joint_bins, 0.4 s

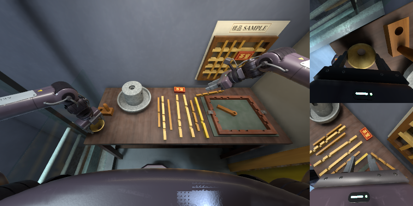R joints 109 68 -115 88 -52 26 -117, 583 -329 182, 33 47 -82, 81 -58 0, 38. L joints 103 72 -123 113 -69 -4 9, 396 343 43, 0 0 -100, 86 -50 0, 81. Torso joints 639. Base. Head 0 53. Camera 130 0 618, 60 0 -80, 0 -100 0

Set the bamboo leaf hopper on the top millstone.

128 128 128 127 128 128 128 88 152 105 144 124 101 155 148 166 128 128 128 128 128 128
